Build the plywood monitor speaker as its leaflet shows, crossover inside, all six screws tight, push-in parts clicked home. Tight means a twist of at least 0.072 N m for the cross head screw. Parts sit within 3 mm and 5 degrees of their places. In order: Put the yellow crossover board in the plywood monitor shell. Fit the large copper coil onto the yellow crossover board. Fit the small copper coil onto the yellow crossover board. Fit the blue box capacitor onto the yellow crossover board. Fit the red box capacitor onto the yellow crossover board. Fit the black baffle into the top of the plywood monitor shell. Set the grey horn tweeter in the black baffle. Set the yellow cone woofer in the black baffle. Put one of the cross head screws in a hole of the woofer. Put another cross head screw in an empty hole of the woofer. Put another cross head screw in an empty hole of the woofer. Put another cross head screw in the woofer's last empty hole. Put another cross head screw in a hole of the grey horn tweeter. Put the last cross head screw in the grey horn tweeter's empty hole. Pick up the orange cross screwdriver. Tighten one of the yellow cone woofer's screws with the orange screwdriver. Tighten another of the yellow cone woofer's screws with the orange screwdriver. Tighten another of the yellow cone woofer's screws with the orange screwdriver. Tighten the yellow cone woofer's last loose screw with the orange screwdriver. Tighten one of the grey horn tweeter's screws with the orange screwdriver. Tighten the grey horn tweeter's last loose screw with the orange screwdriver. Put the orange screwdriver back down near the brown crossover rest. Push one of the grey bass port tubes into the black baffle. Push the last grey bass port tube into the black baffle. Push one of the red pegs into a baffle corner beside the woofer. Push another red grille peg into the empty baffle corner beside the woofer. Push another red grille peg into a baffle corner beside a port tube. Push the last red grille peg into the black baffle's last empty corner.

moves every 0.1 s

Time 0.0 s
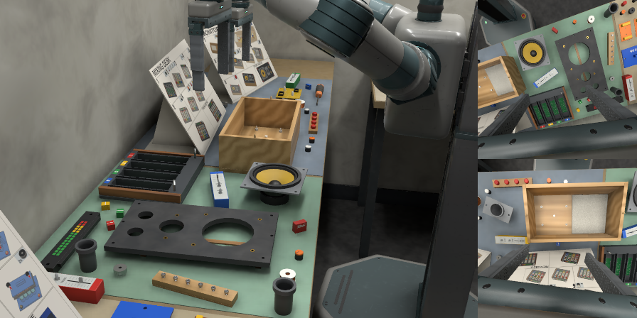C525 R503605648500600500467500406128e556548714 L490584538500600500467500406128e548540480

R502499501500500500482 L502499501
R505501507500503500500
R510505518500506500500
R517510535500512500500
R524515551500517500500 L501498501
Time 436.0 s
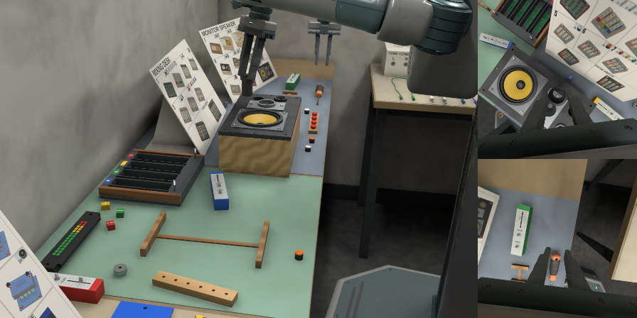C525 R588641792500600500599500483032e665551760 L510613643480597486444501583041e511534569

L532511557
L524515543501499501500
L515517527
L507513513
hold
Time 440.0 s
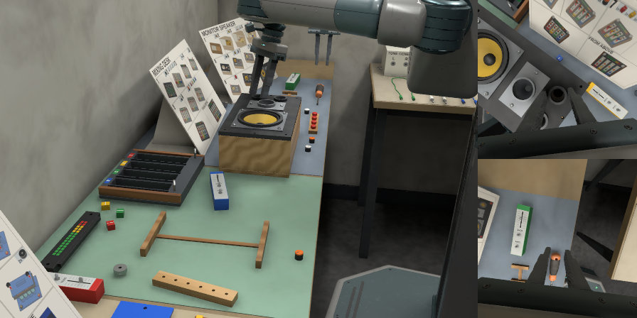C525 R588640792500600500599500483032e665551760 L520633661480597486443500582049e517547589

L500497498
L501489498
L505480499500500499500
L521476501502500497500e502486502
L539479504503500495500
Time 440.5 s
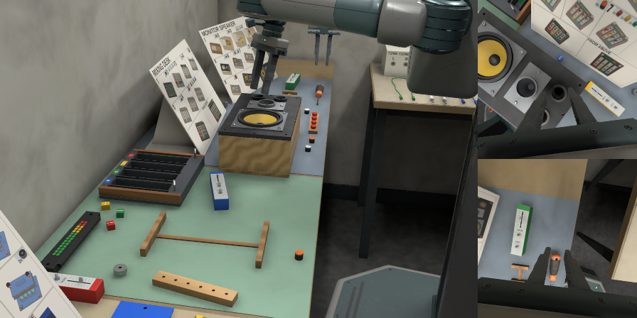C525 R588641792500600500599500483032e665551760 L521628662481597487443500582049e517545589

L557486506505500493500
L568493507506499491483
L573502507506499491500
L573511507506499491500e508516516
L567525507505499491500e509524517
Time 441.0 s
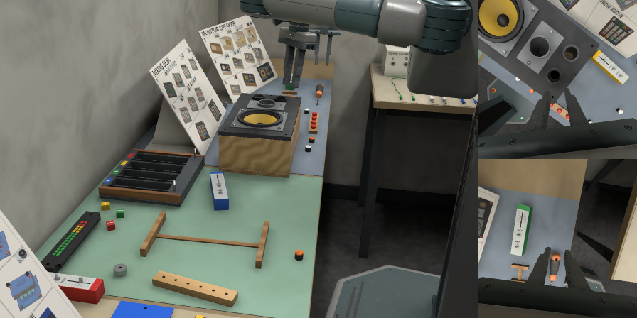C525 R588641792500600500599500483032e665551760 L549626666492600495442499581032e519546592

L559537506504499492500
L543548504503500494500
L528551502503500496500
L515545500
L507534499
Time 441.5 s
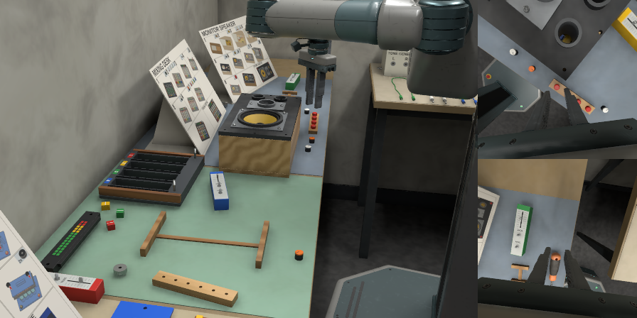C525 R588641792500600500599500483032e665551760 L566643668500600499441500581032e522560598

L503519499
L501509499
hold
hold
hold
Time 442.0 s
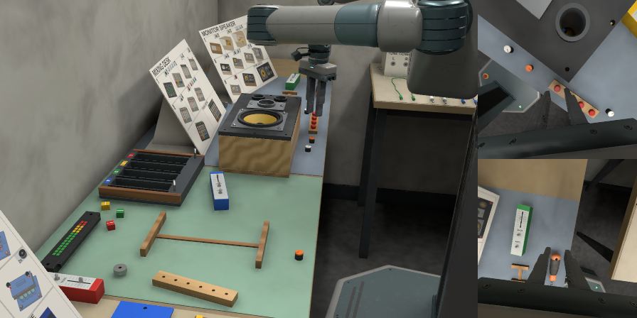C525 R588641792500600500599500483032e665551760 L567650669500600500441500581032e523564598

L500508499
L501517499
L502524499
L501525499
L501522499
